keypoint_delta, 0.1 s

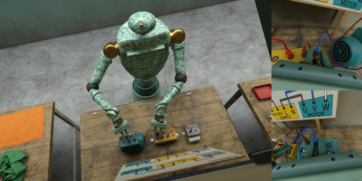R -160 1144 247, 45 46 -76, -87 1 -50, 12. L 43 1237 286, -15 48 -87, -99 1 17, 23. Base. Camera 1320, -8 87 48, 100 9 0

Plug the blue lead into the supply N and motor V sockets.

R498498503513501508485501492 L501499503495501502504501500 B500500500
